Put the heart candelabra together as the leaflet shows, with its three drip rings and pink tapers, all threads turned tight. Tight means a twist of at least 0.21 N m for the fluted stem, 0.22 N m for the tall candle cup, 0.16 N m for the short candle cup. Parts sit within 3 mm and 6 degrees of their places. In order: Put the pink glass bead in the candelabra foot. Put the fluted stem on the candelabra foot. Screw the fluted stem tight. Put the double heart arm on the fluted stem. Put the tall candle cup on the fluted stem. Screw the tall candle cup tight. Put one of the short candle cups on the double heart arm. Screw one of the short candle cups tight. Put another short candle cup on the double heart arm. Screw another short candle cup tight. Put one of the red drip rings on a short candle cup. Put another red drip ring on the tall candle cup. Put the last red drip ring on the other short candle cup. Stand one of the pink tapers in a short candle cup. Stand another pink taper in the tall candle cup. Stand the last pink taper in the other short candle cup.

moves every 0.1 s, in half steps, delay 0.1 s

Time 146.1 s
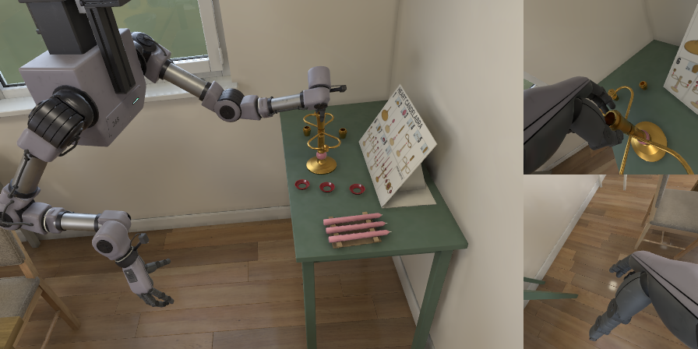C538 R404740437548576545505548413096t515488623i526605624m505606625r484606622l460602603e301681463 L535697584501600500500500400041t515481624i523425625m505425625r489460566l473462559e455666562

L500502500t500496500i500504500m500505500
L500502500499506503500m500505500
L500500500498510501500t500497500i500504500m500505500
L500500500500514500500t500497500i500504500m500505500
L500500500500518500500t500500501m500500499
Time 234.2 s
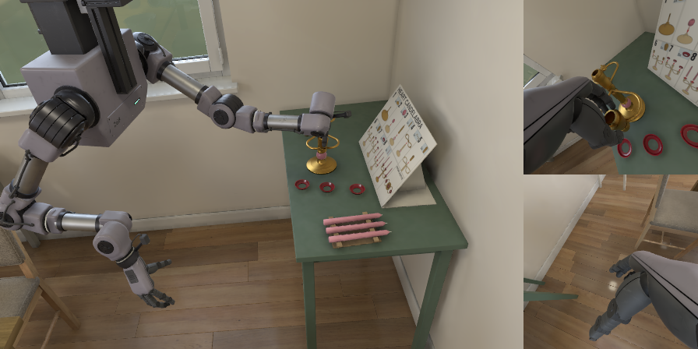C538 R405740436548576544505548413096t515488623i526605624m505606625r484606622l460602603e302681463 L533703553500600500502500400042t515482625i523425626m505425625r489460566l473462559e454662543

L500500500500504500500t500495500i499506500
L499500498500506500500t500495500i499507500m500505500
L500500500500510500500t500499500i500502499m500505500
L500500500500514500500t500501500m500505500
L499500498500518500500t500496499i500505499m500501500
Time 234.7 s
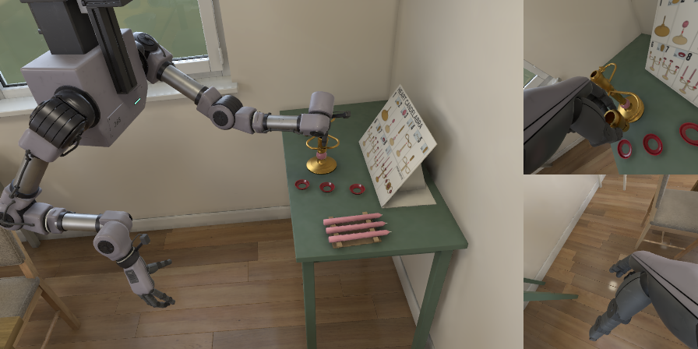C538 R405740436548576545505548413096t515488623i526605624m505606625r484606622l460602603e302681463 L534703553500600500497500400032t515477625i522430626m505431625r489460566l473462559e453663543

L499500498500532500500t500491498i499507499m500501499r500500498l500500499
L500502500499548498500t500489498m500502499r500500497l500500497
L500502500499570498500t501489498i499508499m500504499
L499500498500586500500m500504499r500500497l500500498
L499502498500594500500t501489497i499508498m500504498r500500497l500500498
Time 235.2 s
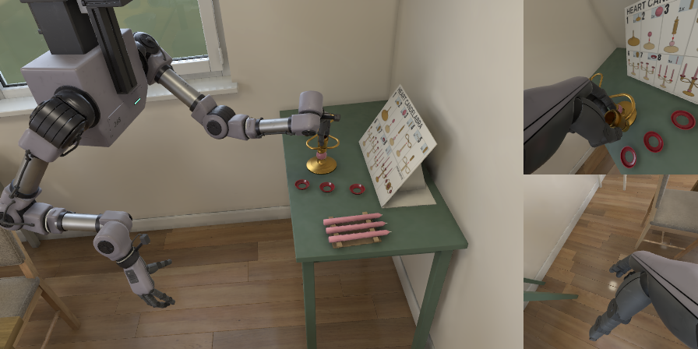C538 R405740436548576545505548413096t515488623i526605624m505606625r484606622l460602603e302681463 L534703553500600499461500408030t515476624i522431626m505432625r489460564l473462557e445673544

L500502500500594500500t501489498i499509498l500500498
L500502500500596500500r500500497l500500498
L500500500500594500500l500499498
L500500500500594500500
L500500500500596500500t501488497r500499498l500499498
